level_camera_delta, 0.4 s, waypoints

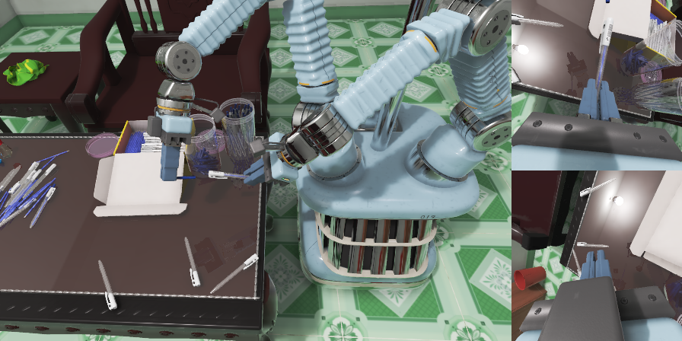R -201 496 457, -18 82 -54, -49 39 77, 4. L -33 553 493, -63 75 19, -5 -29 96, 8. Camera 672, -3 73 68, 100 4 0

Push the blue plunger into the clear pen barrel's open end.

R498483515491518497496 L482495502500500500492
